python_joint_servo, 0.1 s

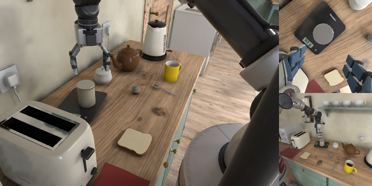R joints -23 52 66 0 62 23, 589 236 210, 0 0 -100, 0 -100 0, 100. Torso joints 193. Camera -114 351 587, 75 -34 -57, -37 -93 7
arm.servo_j([-0.400, 0.903, 1.153, 0.000, 1.086, 0.400])
arm.gripper.move(0.100)
torso.move(0.193)

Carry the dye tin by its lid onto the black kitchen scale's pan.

finish()
